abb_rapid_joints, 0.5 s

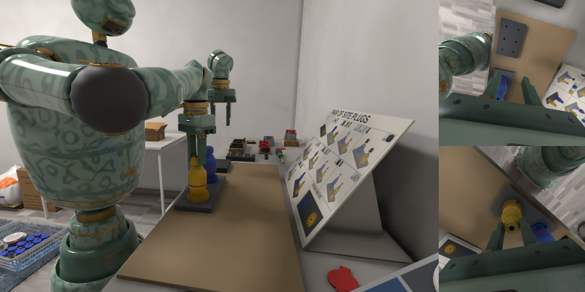R joints 90 26 -79 117 128 -124 -97, 403 -66 139, 0 0 -100, -78 63 0, 32. L joints 93 44 -67 121 147 -139 -141, 423 183 210, 0 0 -100, 100 1 0, 43. Torso joints 270. Camera 572 -614 303, -19 96 -22, 98 19 -1
T_ROB_R: MoveAbsJ [89.9,25.6,-79.1,117.3,127.6,-124.2,-97.5], vmax, fine, tool0;
T_ROB_R: g_MoveTo 32.3;
T_ROB_L: MoveAbsJ [92.7,44.1,-66.9,120.6,146.8,-138.5,-140.8], vmax, fine, tool0;
T_ROB_L: g_MoveTo 43.2;
Set_torso [270.4];

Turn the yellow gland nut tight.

T_ROB_R: MoveAbsJ [90.9,26.1,-80.3,117.6,127.1,-122.3,-93.4], vmax, fine, tool0;
T_ROB_R: g_MoveTo 0.3;
